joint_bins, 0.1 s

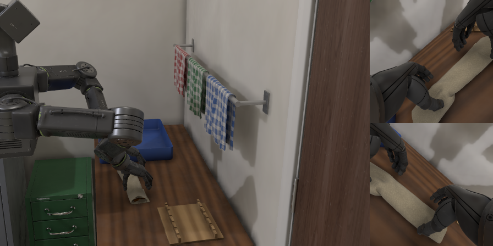R joints 91 21 -126 119 28 -67 123, 440 -15 39, 3 12 -99, 100 5 3, 66, tips 12 0 105, 18 78 105, 3 79 105, -11 79 102, -23 80 90. L joints 85 47 -121 125 20 -54 99, 445 116 39, 1 -12 -99, -98 19 -4, 54, tips 13 -6 104, 18 -73 105, 3 -72 105, -11 -73 102, -23 -75 91. Torso joints 702. Base. Camera 205 -1436 781, 26 91 -33, 96 -27 2

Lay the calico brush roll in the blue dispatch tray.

127 127 126 127 125 128 130 208 128 128 128 128 128 128 128 128 128 128 128 128 128 128 128 126 128 128 127 125 128 129 170 128 128 128 128 128 128 128 128 128 128 128 128 128 128 128 128 128 128 128
